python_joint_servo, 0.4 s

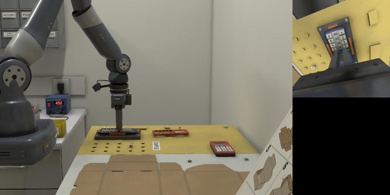R joints -35 40 104 0 37 35, 376 221 41, -1 0 -100, 1 100 0, 13. Torso joints 517. Base. Camera 467 -1240 393, 1 99 -17, 100 -1 -1
arm.servo_j([-0.607, 0.690, 1.808, 0.004, 0.650, 0.612])
arm.gripper.move(0.013)
torso.move(0.517)
base.move(0.000, 0.000, 0.000)

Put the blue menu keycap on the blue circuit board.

arm.servo_j([-0.607, 0.692, 1.806, 0.003, 0.651, 0.612])
arm.gripper.move(0.028)
